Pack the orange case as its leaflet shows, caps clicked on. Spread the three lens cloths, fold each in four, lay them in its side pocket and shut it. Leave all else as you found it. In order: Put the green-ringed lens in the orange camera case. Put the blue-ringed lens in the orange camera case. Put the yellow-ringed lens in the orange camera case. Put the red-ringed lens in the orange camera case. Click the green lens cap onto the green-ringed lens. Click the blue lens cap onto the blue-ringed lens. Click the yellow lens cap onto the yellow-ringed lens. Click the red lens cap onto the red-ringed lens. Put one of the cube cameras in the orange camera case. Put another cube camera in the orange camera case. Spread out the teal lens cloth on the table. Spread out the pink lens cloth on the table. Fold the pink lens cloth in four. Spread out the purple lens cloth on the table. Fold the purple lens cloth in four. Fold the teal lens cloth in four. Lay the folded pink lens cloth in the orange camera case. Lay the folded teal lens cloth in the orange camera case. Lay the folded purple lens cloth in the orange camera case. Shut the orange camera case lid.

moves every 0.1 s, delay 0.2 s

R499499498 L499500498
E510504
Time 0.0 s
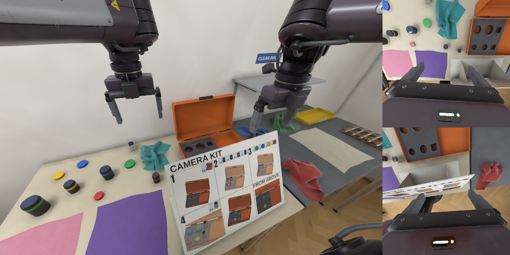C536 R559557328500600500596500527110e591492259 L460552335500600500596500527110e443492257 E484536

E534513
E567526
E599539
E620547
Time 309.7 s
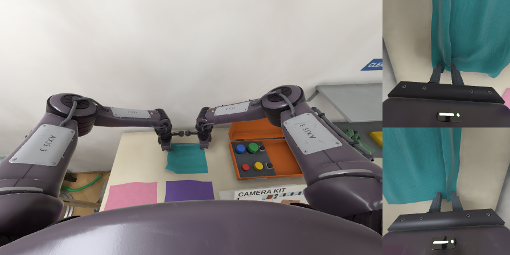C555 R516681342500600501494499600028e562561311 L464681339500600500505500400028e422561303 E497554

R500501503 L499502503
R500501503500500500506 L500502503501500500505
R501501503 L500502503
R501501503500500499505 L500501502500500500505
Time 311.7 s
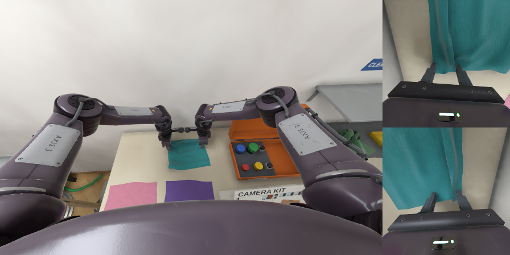C555 R516680348501600500494500600050e559561311 L464680344500600500506500400050e424561304 E497554

R504481497 L496480495
R507478495500501501500 L491479492
R509477495 L489479491
R511479495500500500500 L488480491
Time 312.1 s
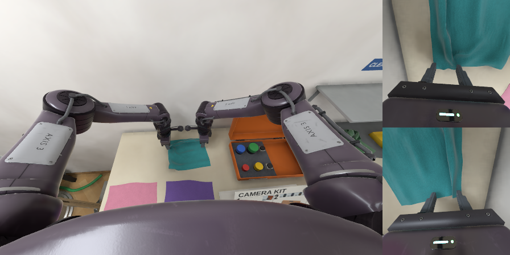C555 R517674347500600500494500600050e564556311 L463674343500600500506500400050e419556303 E497554

R509483495 L490482493
R507486496 L492486494
R505491497 L494491495
R503494498 L497494497
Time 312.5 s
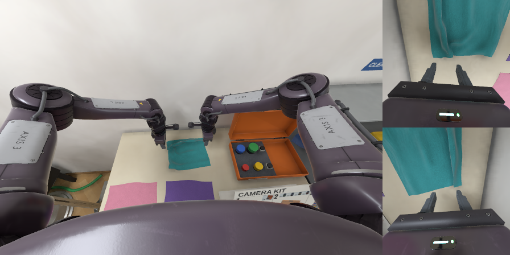C555 R521666345500600500495500600050e571551311 L458666340500600500506500400050e412551300 E497554

hold
hold
hold
hold
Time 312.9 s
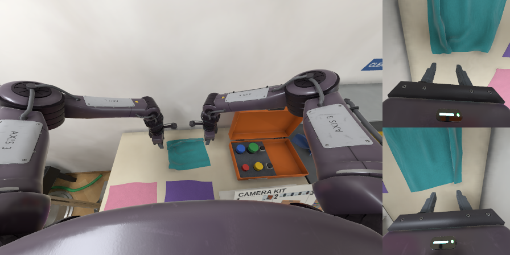C555 R522664345500600500495500600050e572550310 L457664339500600500506500400050e411550300 E497554

R500500498500501500530 L500500499501498500513e504500503
R500500497500503500500 L500500500501496500500
R499499495500505500500 L501499500500494500500
R498500493500507500500e497501501 L502499501500491500500
R498500492500510500500 L503500502500488500500
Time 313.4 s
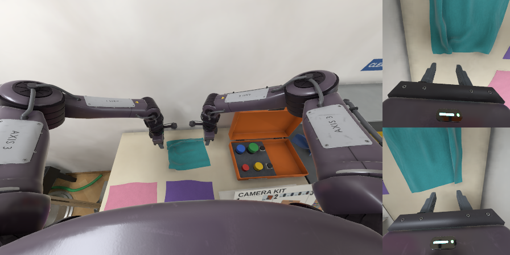C555 R521664344500600500499500600066e572550310 L457664339500600501511501401050e411550300 E497554

R497500491500512500500 L504501502500485500500
R497501490500513500500 L504501502500484500500
R497501490500513500500 L503500502500484500500
R498500490500514500500 L504500502500484500500
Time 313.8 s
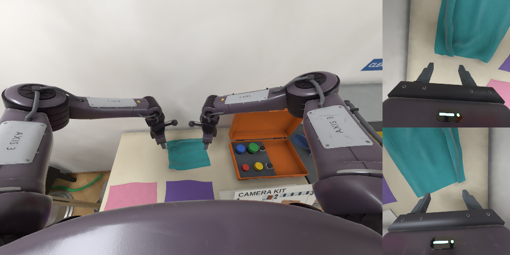C555 R520664340500600500516500599080e573551310 L458665341500600501532501405063e412552300 E497554

R497500490500514500500 L504500502500484500500
R497501490500513500500 L503500502500484500500
R497501490500513500500 L503501502500484500500
R497500490500513500500 L504500503500484500500e508504503
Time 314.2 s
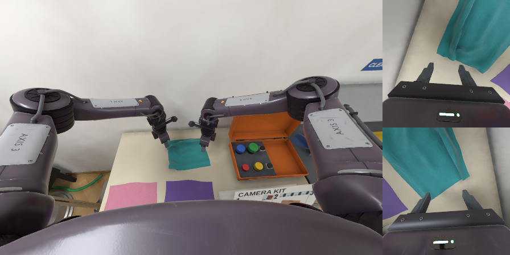C555 R519665336500600500537500593080e575554309 L460665342500600500555500416063e413555300 E497554

R497501490500513500500 L504500502500484500500
R497501490500513500500 L504500502501484500500
R497500490500513500500e499502500 L503501502500484500500
R497500490500513500500 L503500503500485500500
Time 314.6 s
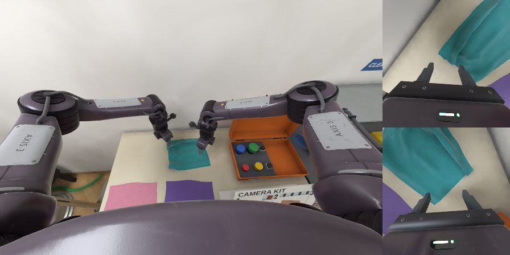C555 R517665332500600500555500584080e576556309 L461666344500600501574501433063e414557301 E497554

R497500490500513500500 L503500502500485500500
R497501490500513500500 L504500502500484500500
R497501490500513500500 L504501502500484500500
R497501490500513500500 L504500502500484500500
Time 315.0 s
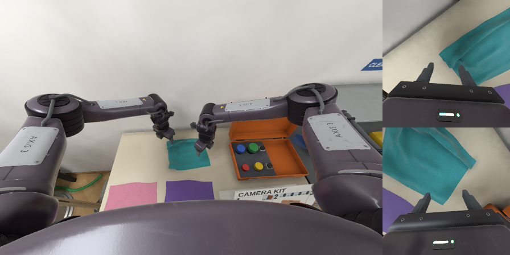C555 R516666328500600500571500571080e576558309 L463666345500600500588500453063e416560301 E497554

R497500490500513500500 L503500502500484500500
R497500490500513500500 L503500503501484500500
R496501490500513500500 L503501502501484500500e507503502
R496501490500513500500 L504500502500484500500
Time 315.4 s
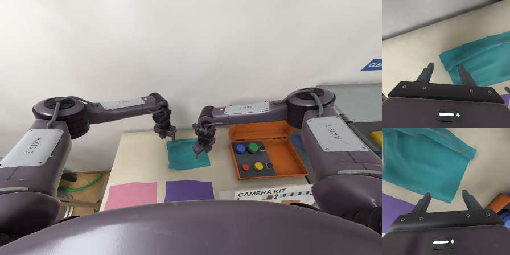C555 R514666324500600500584500555080e577561308 L464666347500600500597500476063e417562301 E497554

R497500490500513500500 L504500503500484500500
R497501490500514500500 L504501502500484500500
R497501490500514500500 L503500502500485500500
R497502490500513500500e497504500 L503500502500485500500
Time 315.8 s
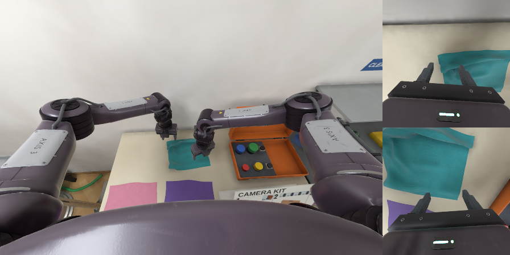C555 R513667320500600500593500536080e577564307 L466667349499600500600501501063e419564302 E497554

R497505491500512500500 L503503502500485500500
R495513494500508500500 L506511503500488500500
R495521496500504500500 L508519504501492500500
R496522498 L508523504
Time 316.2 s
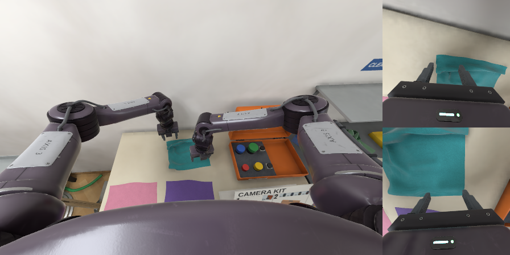C555 R511670317500600500598500519080e576567307 L468669351500600500597500523063e423567302 E497554

R496519499 L507521504
R497514499 L505515502
R498508499 L503509501
R499503498 L501503500
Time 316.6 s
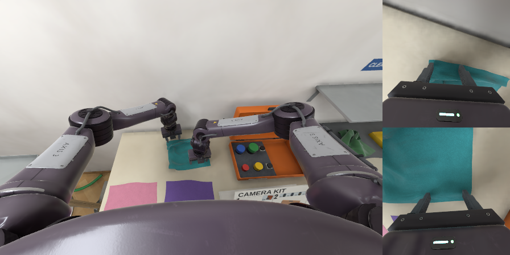C555 R509679317500600500598500518080e572572306 L471679352500600500597500526063e430573301 E497554

hold
hold
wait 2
R500500500 L500500498
L500502498
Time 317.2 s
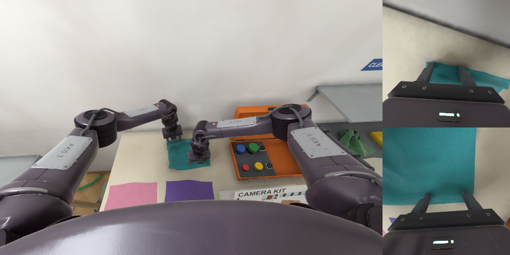C555 R509680317500600500598500518080e572572306 L471680353500600501597500525063e431574302 E497554

R500501498 L500502499
L500502499
R500500499 L500502498
L500502498
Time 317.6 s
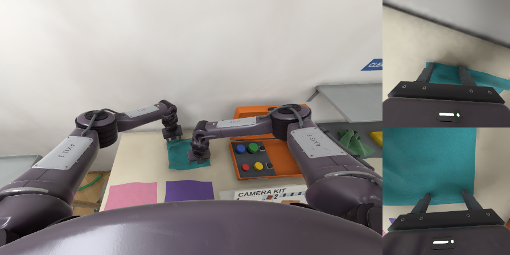C555 R509680317500600500598500518080e572573306 L471681353500600501597500526063e432574301 E497554

R500501499
L500503498
hold
R500500498 L500502498
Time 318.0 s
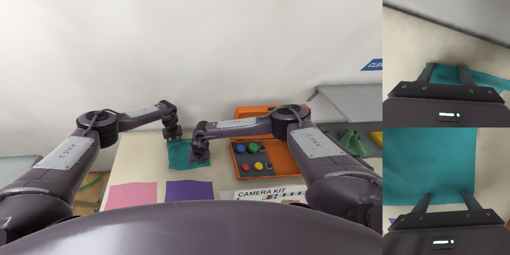C555 R509681317500600500598500518080e572573306 L471681353500600501597500526063e432574302 E497554

R500501496500501500500
R501501494500502500500
R502501491500502500500
R502501489500502500500 L500501498
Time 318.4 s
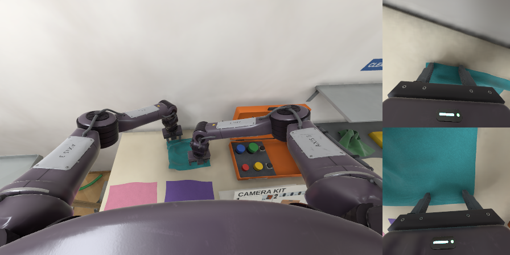C555 R509681316500600500599500517080e572573306 L471681353500600501597500526063e432574302 E497554

R501501488500503500500
R501502488500503500500 L500502498
R502502487500503500500
R503502486499503500500
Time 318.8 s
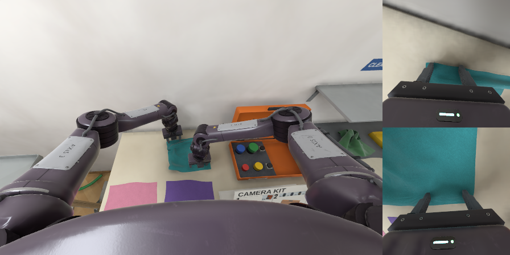C555 R509681312500600501599500513080e573574305 L471681353500600501597500526063e432574302 E497554

R502503488499502500500
R502503489500502500500
R502503489500502500500
R502503491499502500500
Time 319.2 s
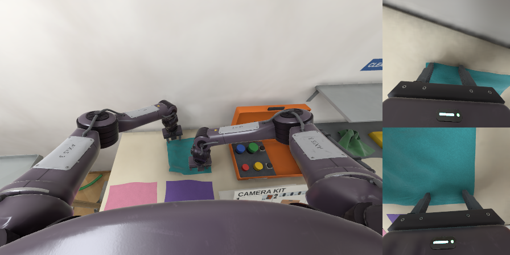C555 R510681307500600501600500509080e575576305 L471681353500600501597500526063e432574302 E497554

R501503493
R501503495
R501502496 L500501498
hold
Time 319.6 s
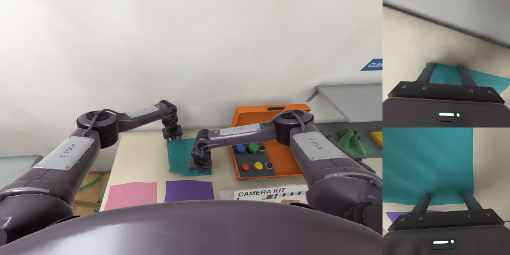C555 R510681305500600500600500508080e575576304 L471681353500600501597500526063e432574302 E497554

R501502498500501500500
hold
hold
R501499498
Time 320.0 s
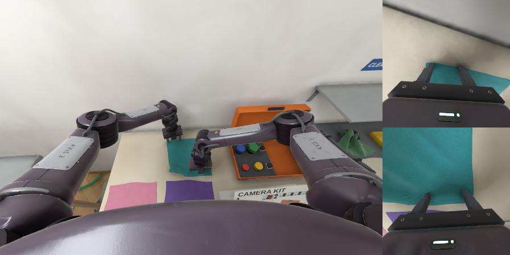C555 R510681305500600500600500507080e575576304 L471681353500600501597500526063e432574302 E497554

R501494498
R501486499500499500500
R503482500500497500500
R507485500500492500500
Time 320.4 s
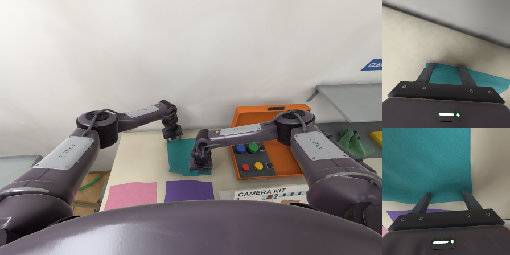C555 R510678305500600500600500508080e576575304 L471681353500600501597500526063e432574302 E497554

R510488501500487500500
R512490501500485500500
R512491502500485500500
R512492502500486500500e508486501
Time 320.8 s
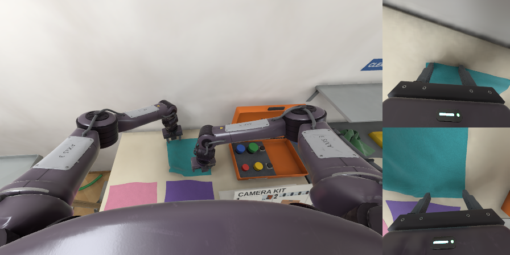C555 R514672305500600500597500525080e581570304 L471681353500600501597500526063e432574302 E497554

R512491501500486500500e509487500
R512491501500485500500e508489499
R512491501500485500500e510490498
R512491502500486500500
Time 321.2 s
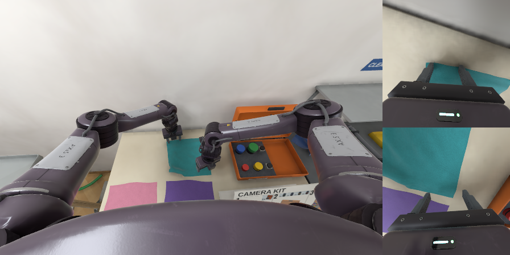C555 R520669306500600500589500546080e585565304 L471681353500600501597500526063e432574302 E497554

R512492501500486499500
R512491502500485499500
R512491502500486500500
R510492501500488500500
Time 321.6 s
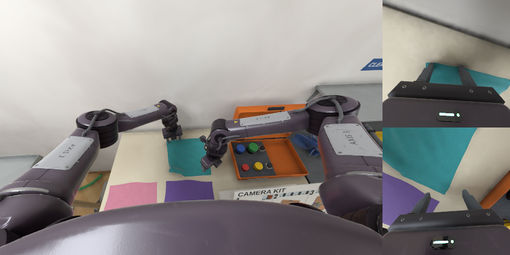C555 R525665307500600500576500565080e590561303 L471681353500600501597500526063e432574302 E497554

R508494500500490500500
R505496501500493500500
R503497500500495500500
hold
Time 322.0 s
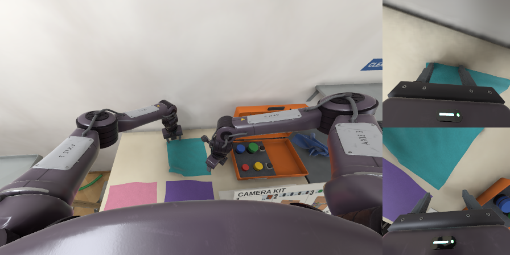C555 R529662308500600500565500576080e594558301 L471681353500600501597500526063e432574302 E497554

hold
R500500499
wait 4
L500502498
hold
hold
hold
L500502499
L501502500502500500500
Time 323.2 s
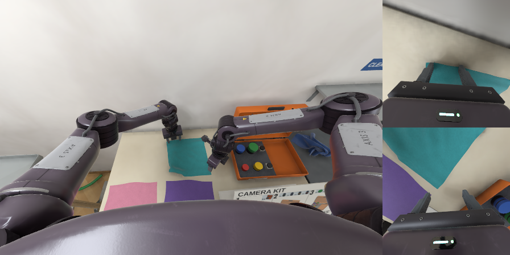C555 R530662308500600500563500577080e594557301 L471681353500600501597500526063e432574302 E497554

L503501502503500501500
L504501504505500501500
L505502505506500501500
L505502506507500502500
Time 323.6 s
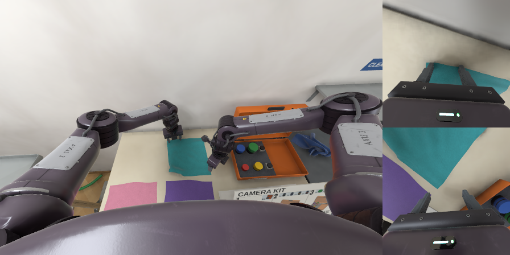C555 R530662308500600500563500577080e594557301 L472681355499600505597500525063e432574302 E497554

L506501507508500502500
L507501507508500502500
L507501508509500502500
L507501508509500502500
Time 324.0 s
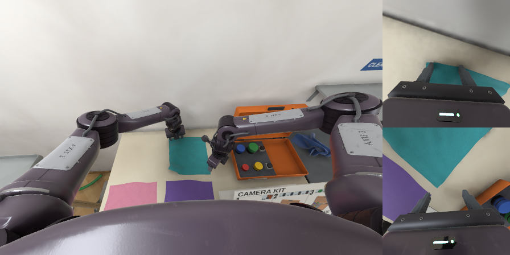C555 R530662308500600500563500577080e594557301 L475680358496599516597500526063e432575302 E497554

L506501508508500502500
L506501508508500502500
L507501507509500502500
L507500507509500502500
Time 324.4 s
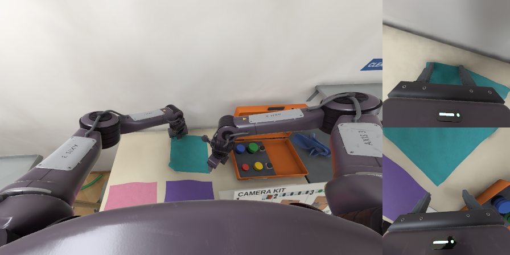C555 R529662308500600500563500577080e594557301 L478680362492596528597500526063e433575302 E497554

L506500506508500502500
L505500506506500502500
L504500504505500501500
L502501503504500501500
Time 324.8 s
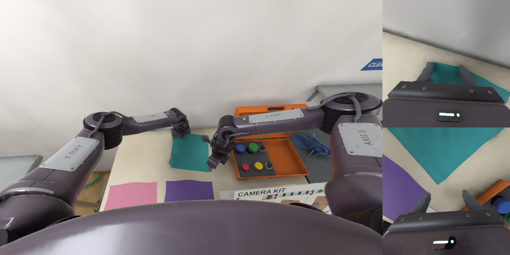C555 R529662308500600500563500577080e594557301 L481680365489592538597500526063e436576302 E497554

L501501501503500501500
L500501500
hold
hold
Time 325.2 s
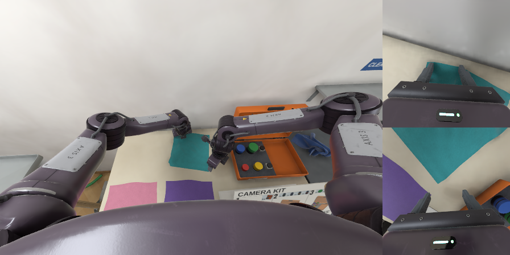C555 R529662308500600500563500577080e594557301 L482680367489590542597500526063e436576302 E497554

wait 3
L499502499500501500500
L499502500
L499501500500503500500
L499501500500505500500
L498501501500507500500
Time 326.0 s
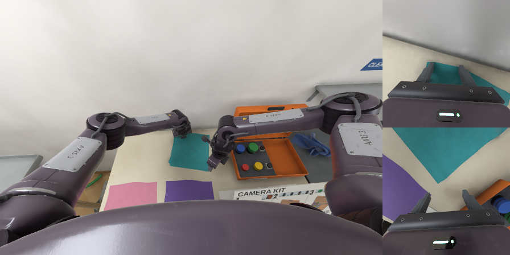C555 R529662308500600500563500577080e594557301 L482680367490590543597500524063e436576302 E497554

L498501501500509500500
L498501502500510500500
L498501502500511500500
L498501502500510500500
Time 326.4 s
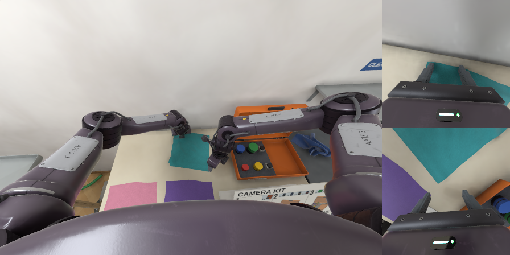C555 R529662308500600500563500577080e594557301 L482680368495590544599500511063e433575302 E497554

L498501501500508500500
L498501500500506500500
L499501500500504500500
L499501500
